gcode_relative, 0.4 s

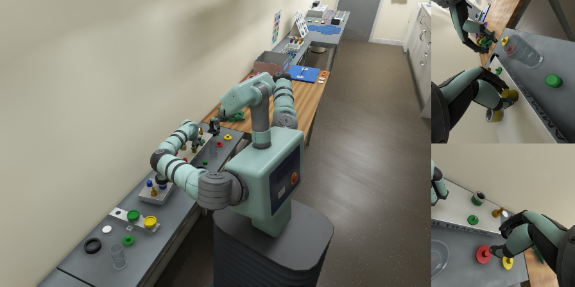R 519 -337 896, 1 0 -100, 95 -31 1, 37, tips 13 14 104, 18 64 105, 3 64 105. L 533 -181 866, 20 5 -98, -24 97 0, 16, tips 12 -24 104, 17 -54 105, 3 -52 105. Base. Camera -326 794 1764, 49 -67 -56, -80 -60 2

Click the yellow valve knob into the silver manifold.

T1 G91 G1 X0.0 Y0.0 Z0.0 A0.0 B0.0 C0.0 S37.2
T2 G91 G1 X-0.4 Y0.4 Z-1.3 A0.0 B0.0 C0.0 S1.7
T2 M100 (thumb) 0.4 -4.6 -2.3
T2 M100 (index) 0.2 2.6 -1.0
T2 M100 (middle) 0.4 1.7 -0.8
